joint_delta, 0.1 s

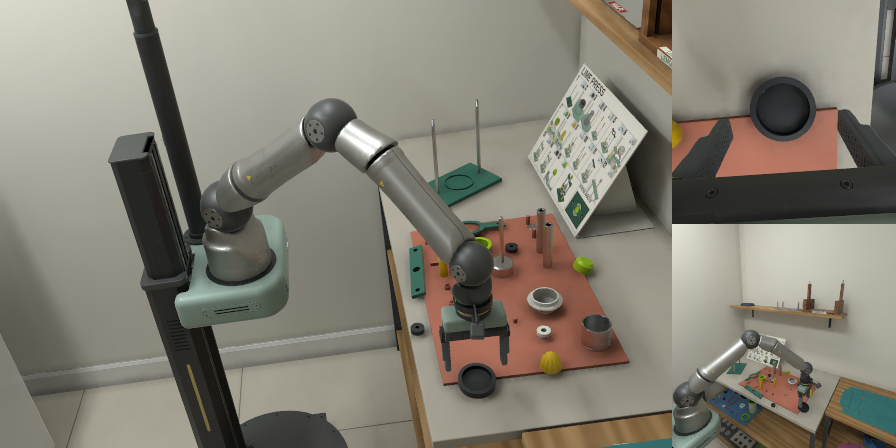R joints 31 47 -15 82 13 52 43, 501 -396 70, 0 -2 -100, -100 3 0, 94. Torso joints 549. Base. Camera 310 -1445 1086, -2 84 -54, 99 -6 -13

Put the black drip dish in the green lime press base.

R499522502505508473508500 B500500500
